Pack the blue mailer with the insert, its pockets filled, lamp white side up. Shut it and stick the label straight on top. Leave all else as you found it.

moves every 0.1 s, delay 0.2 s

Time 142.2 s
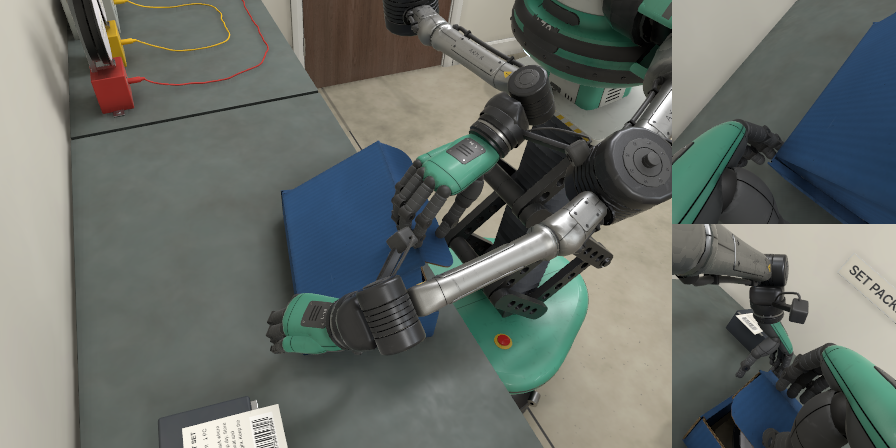C546 R535632374470593479423464448040t514519625i521574626m504575626r487575621l472576610e535596477 L498657351508598520593500462085t515503624i521403626m504404625r488403622l472403606e587603370

R503507499499504502500 L503500505500503500500
R501510499498503503500t501501500 L505501502
R500513499497501505500t502501499 L505501502
R495514500495500508500e501516503 L504501502i501502500
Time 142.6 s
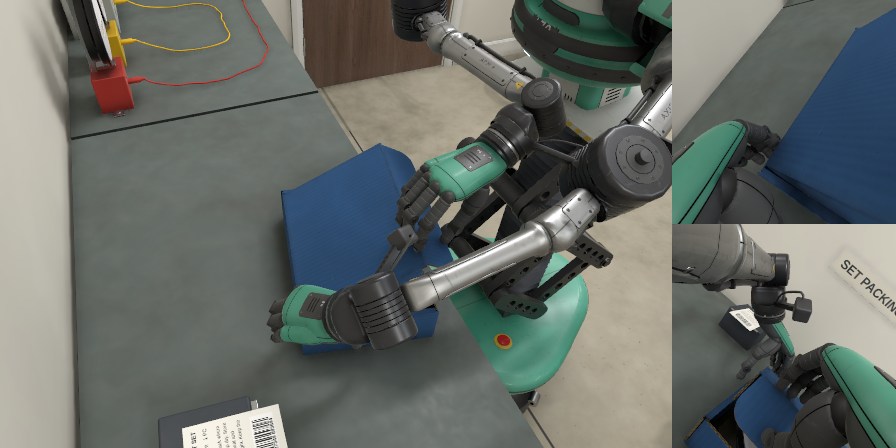C546 R536633374466592481420461454041t515518625i521574626m504575626r487575621l472576610e538597474 L499657354510597520590500456085t515503624i520402625m504404625r488403622l472403606e586603372

R490513500494500510500t501502499e501521506
R487509500495500509500e501518506 Li502505501
R486504499497500507500t500503500i500498500m500499500r500499500e500512505 Li503506501
R486503499498500504500t499508499i500496499m500498499r500494500l500494500e500509504 Li503507501
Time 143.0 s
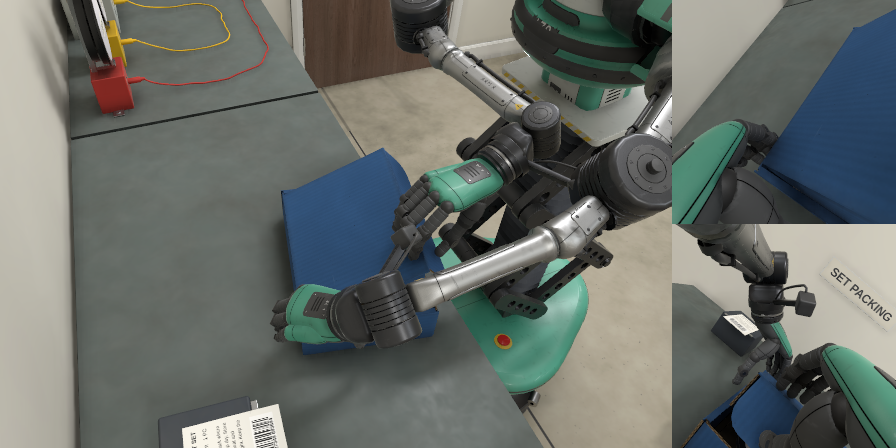C546 R534638373457586475425450457044t516516624i521575626m504575626r487575621l472576610e539602474 L499658354509598520590500457086t515503624i519400624m504404625r488403622l472403606e588605370

R487503499t499511499i500496499r500501500l500501500e499508504
R490501499m500498499r500496500l500495500e500504502 Li504508502
hold
Rt499509499 Li504509502
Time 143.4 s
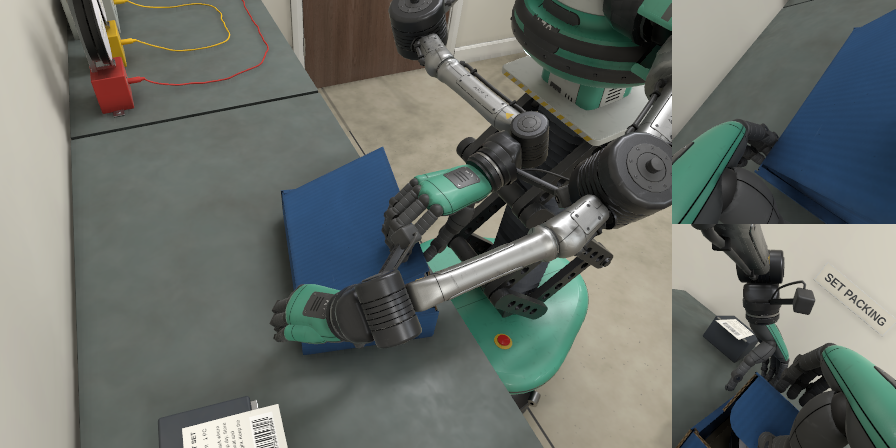C546 R530639372453584473427446458042t517515624i521571625m504573625r487572621l472574610e539606476 L499658354509598520590500457086t515503624i519400624m504404625r488403622l472403606e588604370

hold
Ri500498500 Li504510502
R498505501499500501500
R500510501499500503500e503511502 Li503510502
R501514502499501504500e506518503 Li503511502
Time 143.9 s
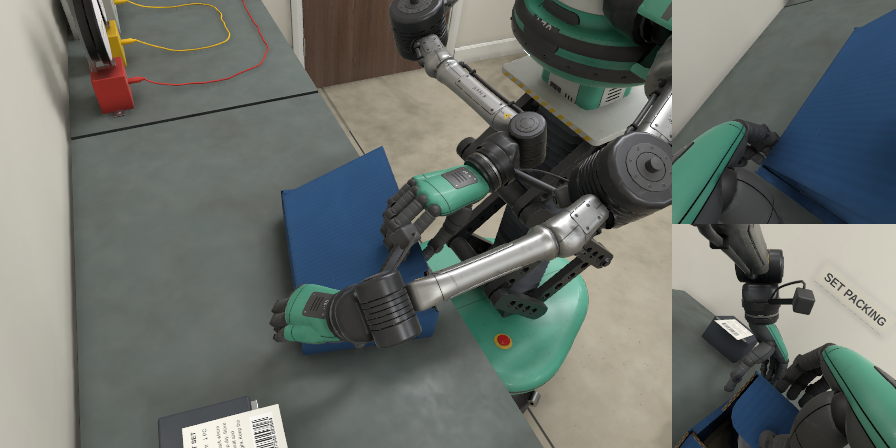C546 R530639372453584473427446458041t516516624i521571625m504572624r487569621l472570610e539607476 L499658354509598520590500457086t515503624i520401625m504404625r488403622l472403606e588604370

R501517502498501504500i500499500e508521503
R500517502e509521505
R500518502499500502500t500506500e510520505 Li503512502
R500516502t500503500i500499500e509517504
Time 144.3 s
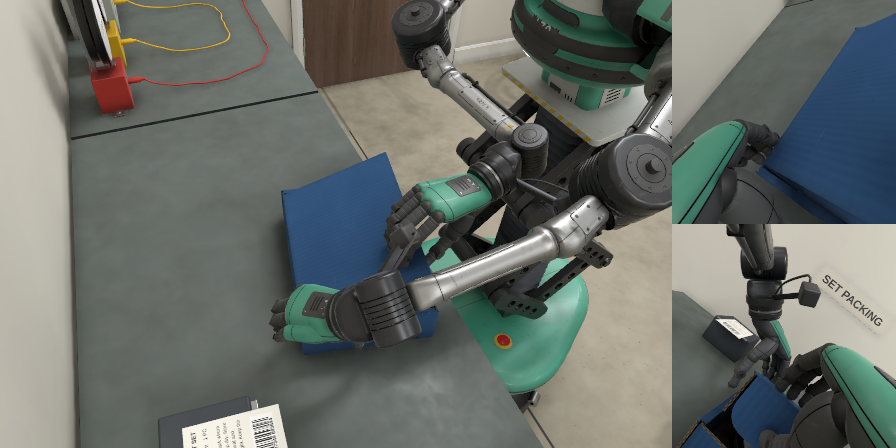C546 R531643373450581471429442459040t516516624i521572625m504572624r487569621l472570610e542613477 L499658354509598520590500457086t515503624i521401625m504404625r488403622l472403606e588605370

R501515502t500501500i500499500e508514503
R504506502503501496500t499501499i500501500m500501500r500501500l500501500
R509499504507501490500 Li503512502
R510493511508502486500
